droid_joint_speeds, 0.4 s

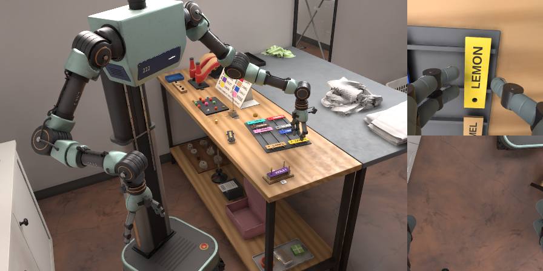R joints -15 39 112 38 -92 -76, 346 -384 146, 0 0 -100, 0 100 0, 126, tips 0 -75 146, 12 74 147, -12 74 147. L joints 21 31 47 30 -74 120, 468 526 48, 0 0 -100, 79 -62 0, 34, tips 0 26 145, 12 -25 147, -12 -25 147. Torso joints 892. Base. Camera 1056 -907 976, -55 66 -51, 79 60 -7

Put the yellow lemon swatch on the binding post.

[0.00, 0.00, 0.00, 0.00, 0.00, 0.00, 0.00, 0.000, 0.000, 0.000, 0.000, 0.000, 0.000, 0.000, 0.000, 0.000, -0.02, 0.00, 0.03, 0.00, -0.01, 0.01, 0.73, 0.000, 0.000, 0.000, 0.000, 0.000, 0.000, 0.000, 0.000, 0.000, 0.000, 0.000, 0.000, 0.000]
